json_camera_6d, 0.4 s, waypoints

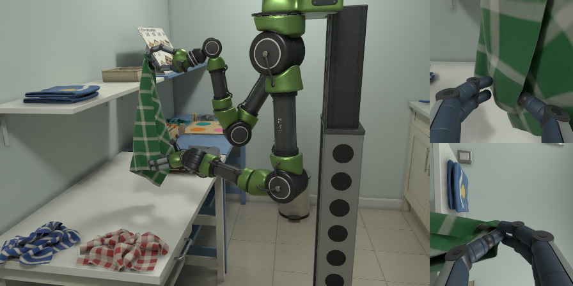R -242 -325 1392, -98 -15 -14, 19 -90 -38, 0, tips 0 -4 142, 12 4 144, -12 6 145. L -235 77 1467, -89 16 43, 38 -27 89, 26, tips 0 21 145, 12 -21 147, -12 -22 146. Base. Camera 1451, -3 -96 -28
{"right": {"position": [-0.242, -0.325, 1.392], "rotation": [0.071, 0.401, -0.913, 0.189, -0.905, -0.382], "gripper": 0.000, "thumb": [0.000, -0.004, 0.142], "index": [0.012, 0.004, 0.144], "middle": [-0.012, 0.006, 0.145]}, "left": {"position": [-0.235, 0.077, 1.467], "rotation": [-0.254, -0.950, -0.183, 0.377, -0.271, 0.886], "gripper": 0.026, "thumb": [0.000, 0.021, 0.145], "index": [0.012, -0.021, 0.147], "middle": [-0.012, -0.022, 0.146]}, "base": [0.000, 0.000, 0.000]}

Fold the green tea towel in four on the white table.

{"right": {"position": [-0.242, -0.325, 1.392], "rotation": [0.069, 0.401, -0.914, 0.189, -0.905, -0.382], "gripper": 0.000, "thumb": [0.000, 0.012, 0.132], "index": [0.012, -0.008, 0.137], "middle": [-0.012, -0.009, 0.137]}, "left": {"position": [-0.235, 0.077, 1.467], "rotation": [-0.254, -0.950, -0.183, 0.377, -0.271, 0.886], "gripper": 0.012, "thumb": [0.000, 0.014, 0.146], "index": [0.012, -0.014, 0.147], "middle": [-0.012, -0.015, 0.147]}, "base": [0.000, 0.000, 0.000]}
